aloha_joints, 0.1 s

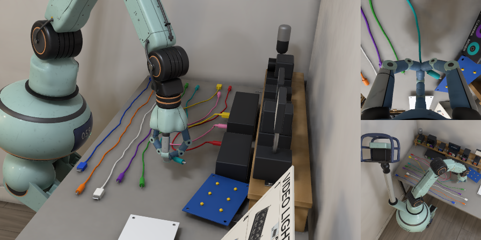R joints 34 24 106 10 39 -15, 385 -274 53, 4 -2 -100, 90 -44 5, 0, tips 0 -7 133, 6 4 133, -6 3 132. Torso joints 180. Base. Camera 602 -1222 652, -18 88 -45, 98 22 3
[0.598, 0.419, 1.845, 0.174, 0.680, -0.260, 0.00, 0.000, -0.007, 0.133, 0.006, 0.004, 0.133, -0.006, 0.003, 0.132, 0.180, 0.000, 0.000, 0.000]

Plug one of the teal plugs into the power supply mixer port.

[0.536, 0.416, 1.852, 0.199, 0.654, -0.517, 0.13, 0.000, 0.013, 0.115, -0.019, -0.011, 0.105, 0.018, -0.010, 0.105, 0.180, 0.000, 0.000, 0.000]
